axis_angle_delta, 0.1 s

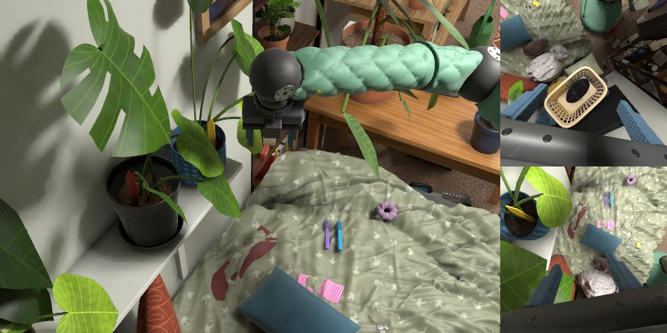R 623 -775 1442, -8 -26 -96, -96 29 0, 70. L 535 -99 1518, 0 0 -100, 0 100 0, 110. Camera 884 -38 2160, -20 -67 -71, -96 28 1

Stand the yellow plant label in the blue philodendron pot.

done
